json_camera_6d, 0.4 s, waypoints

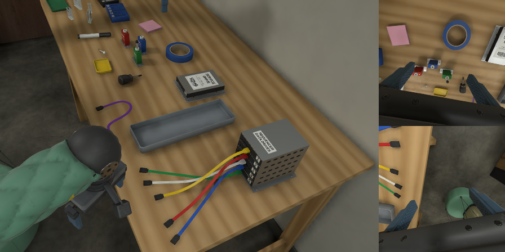R -195 163 673, -19 58 79, -57 59 -57, 110. L -110 -452 1128, -9 68 73, 36 70 -61, 110. Camera 737, 8 -68 -73
{"right": {"position": [-0.195, 0.163, 0.673], "rotation": [0.799, 0.561, -0.216, -0.570, 0.593, -0.568], "gripper": 0.110}, "left": {"position": [-0.110, -0.452, 1.128], "rotation": [0.928, -0.213, 0.307, 0.363, 0.702, -0.612], "gripper": 0.110}}

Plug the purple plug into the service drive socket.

{"right": {"position": [-0.213, 0.106, 0.807], "rotation": [0.597, 0.717, -0.360, -0.773, 0.393, -0.498], "gripper": 0.110}, "left": {"position": [-0.110, -0.452, 1.128], "rotation": [0.928, -0.213, 0.306, 0.363, 0.702, -0.613], "gripper": 0.110}}
